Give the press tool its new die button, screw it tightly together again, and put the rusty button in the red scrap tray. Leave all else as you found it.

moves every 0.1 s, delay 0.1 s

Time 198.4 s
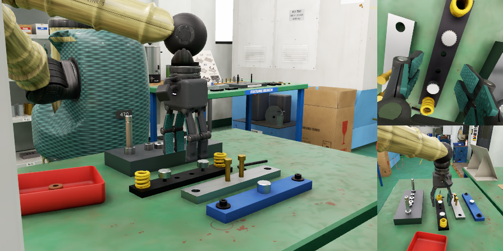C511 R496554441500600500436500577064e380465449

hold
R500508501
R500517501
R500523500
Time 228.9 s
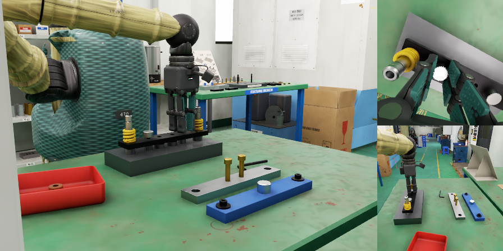C511 R493550490500600500428500430021e383475444

R501500500500553500500e500482509
R501500500499553500500e501480510
R501500500499554500500
R501500500500555500500e501478512
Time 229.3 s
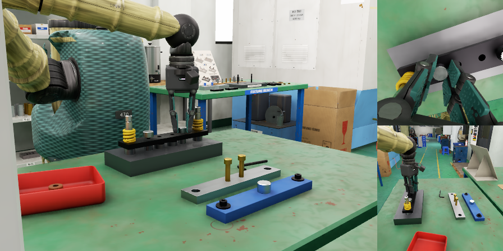C511 R493550490500600500400500501021e383468448

R501500500500556500500e501479512
R501500501500555500500
R501500501499555500500e503476515
R501500501499555500500
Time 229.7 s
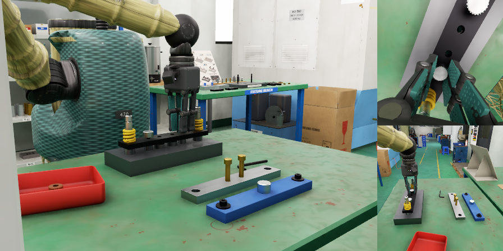C511 R493550490500600500433500574021e384458454

R501500501500555499500e504474519
R501500501500555499500e504474520
R501500501499555500500
R501500501500555500500e507472525
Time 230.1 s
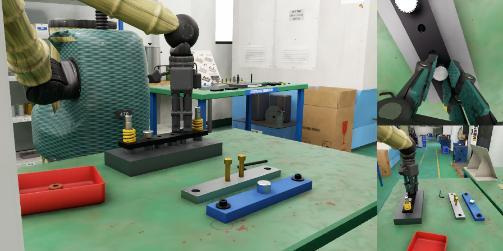C511 R493550490500600500509500600021e385447461

R501500501500555500500e507474525
R501500501499555500500
R501500501499555500500e511470531
R501500501499555500500
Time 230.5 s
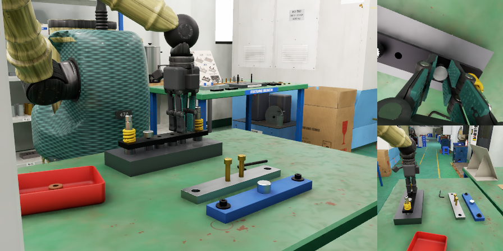C511 R493550490500600500579500561021e389435473

R501500501500554499500e514471537
R501500501500555499500e515473539
R500500501500555500500
R500500501499546500500e517478537
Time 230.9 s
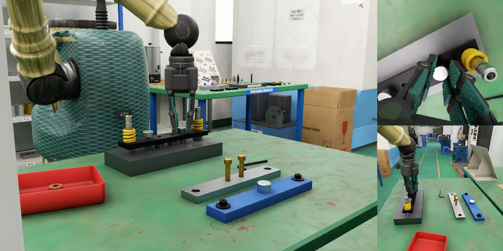C511 R493550490500600500599500484021e395423488

R501500501499525500500
hold
hold
R500499501500498500510
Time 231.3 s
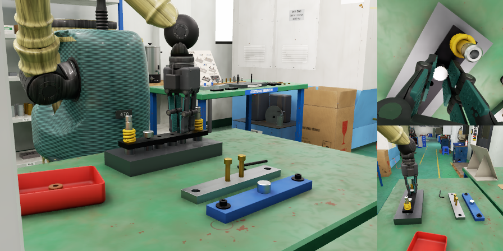C511 R493550490500600500583500444021e400418497

R500499501500493500507
R500499500500475500500
R500500499500456500500e483520465
R500500499500447500500e481527458
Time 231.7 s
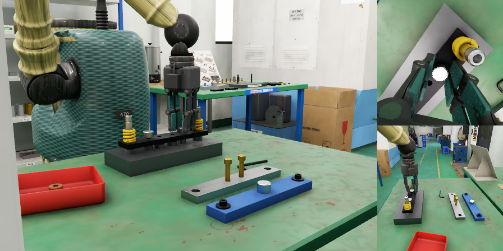C511 R493550491500600500591500458028e398419494

R500500500500445500500
R501500501500445500500e486529463
R501500501500446501500e488531464
R500501499500446501500
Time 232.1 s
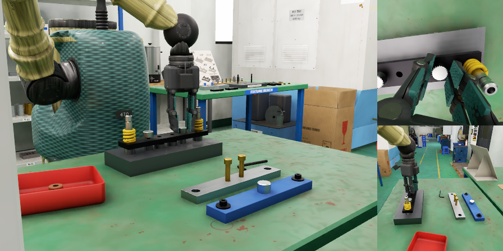C511 R493550490500600500593500537028e390431477

R500501500500446500500e490529471
R500500501500446500500
R500500500500445500500e493528475
R501500500500445500500e495529476
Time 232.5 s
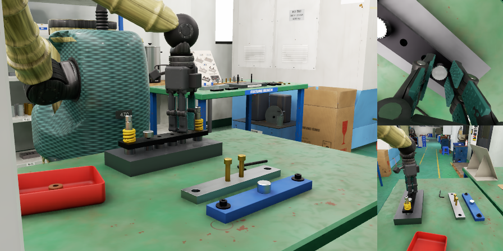C511 R493550490500600500537500593028e386443465

R500501500500446501500
R500500500500446501500e497526482
R500500501500445500500
R500501500500445500500e497525484
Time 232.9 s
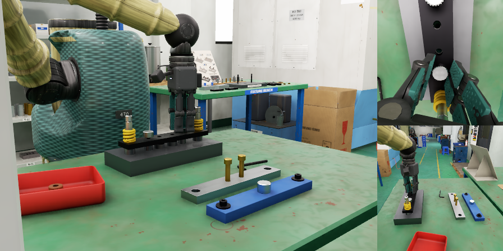C511 R493550490500600500458500591028e384455456

R500500500500446500500
R501500500500446500500e499523486
R500500500500445500500
R500501500500445501500e501521489
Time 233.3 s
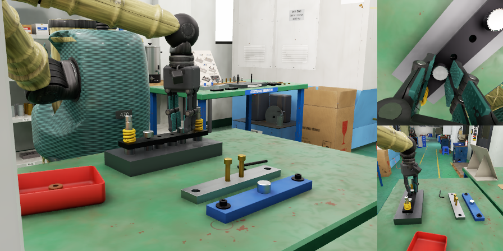C511 R493550490500600500405500531028e383465449

R501500501499446500500e501522489
R501500501500447500500
R500500500500448501500e499518491
R500501500500448501500
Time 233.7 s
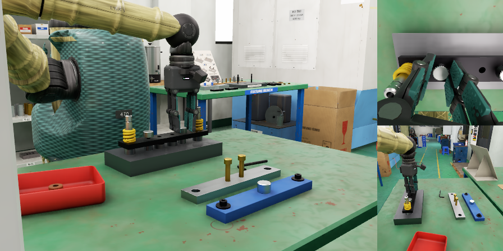C511 R493550490500600500412500452028e383473445

R500501500500448500500e501518493
R500500500500448500500
R500500500500448500500e501518493
R501500501500463500500
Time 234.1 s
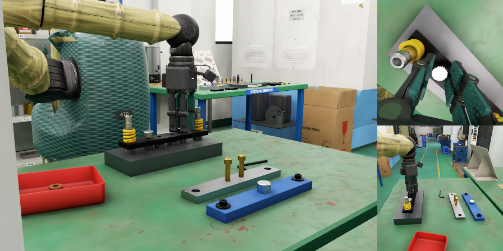C511 R493550490500600500471500404028e383481442

R500501500500485500472
R500500500
R500500501500502500500
R501500500500503500500
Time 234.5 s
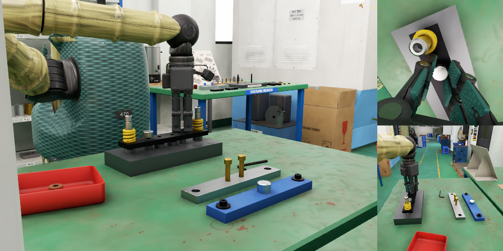C511 R493550490500600500504500400022e384484441

hold
hold
R501500500500522500500e500494502
R501500500500545500500
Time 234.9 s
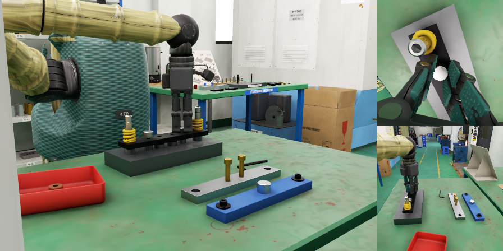C511 R493550490500600500501500400021e384484441

R501500500500554500500e498484506
R500500500500554500500
R500500500500554500500e501483508
R501500500500555500500
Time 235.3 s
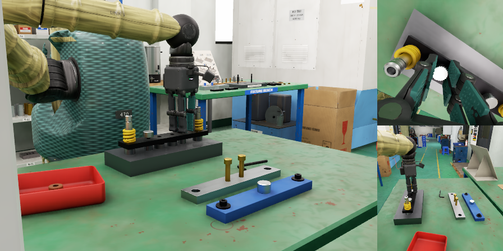C511 R493550490500600500435500424021e383477443

R501500500500555500500e501481509
R501500500500554500500e500482509
R501500500500553500500e500481510
R501500500499554500500e501479511
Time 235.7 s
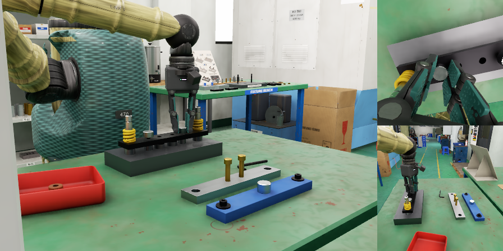C511 R493550490500600500400500494021e383469447

R501500500499554500500
R501500501500554499500e501477513
R501500501500554499500e502478514
R501500500500554500500e503477515
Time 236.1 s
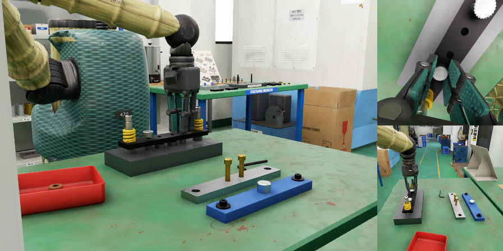C511 R493550490500600500427500568021e384460452

R501500500499553500500e503476517
R501500501499553500500
R501500501500554500500e505474520
R501500501500554500500
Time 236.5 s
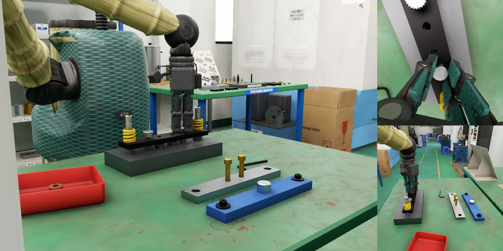C511 R493550490500600500497500600021e385450459

R500500501500554500500e507473523
R500500501500553500500e507474524
R500500501500553500500e509473527
R500500501499554500500e511472530
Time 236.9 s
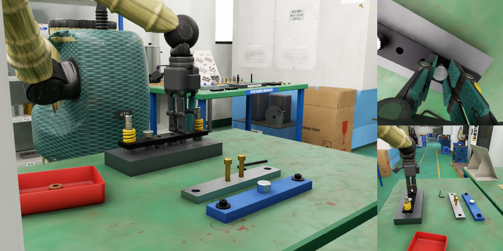C511 R493550490500600500570500571021e388439469

R500500501499554500500
R500499501500552500500e513472535
R500500500500487500500e496508491
hold
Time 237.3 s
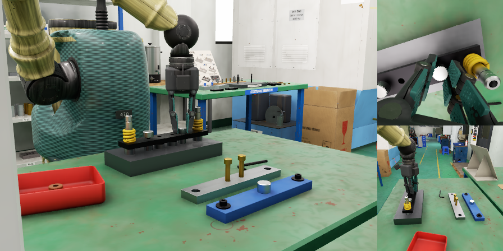C511 R493551490500600500600500501022e393427482

R500500500
hold
hold
R500500501500503500500
